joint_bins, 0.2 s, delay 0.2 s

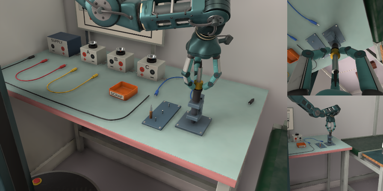R joints 22 44 56 41 -108 86, 578 -130 956, 0 0 -100, -13 -99 0, 26, tips 0 -23 152, 18 10 153, -18 10 153. Torso joints 757. Camera 329 -806 1320, 11 86 -51, 99 -12 2

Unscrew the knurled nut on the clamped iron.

123 111 160 98 164 206 44 128 128 128 128 128 128 128 128 128 128
